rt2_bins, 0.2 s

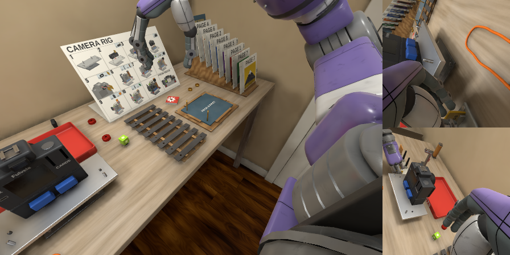R 388 -271 320, 0 0 -100, 76 65 0, 59, tips 15 9 124, 21 84 125, 4 84 125, -13 84 121. L 506 170 36, 52 0 -85, 0 100 0, 12, tips 15 -33 125, 24 -61 126, 6 -60 125, -10 -40 66. Base. Head -50 43. Camera 157 -63 435, 47 -56 -68, -77 -64 0

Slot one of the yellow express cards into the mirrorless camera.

0 128 128 128 128 128 128 99 128 128 128 128 128 128 128 128 128 128 128 128 128 128 128 128 128 128 221 128 128 128 128 128 128 128 128 128 128 128 128 128 128 128 128 128
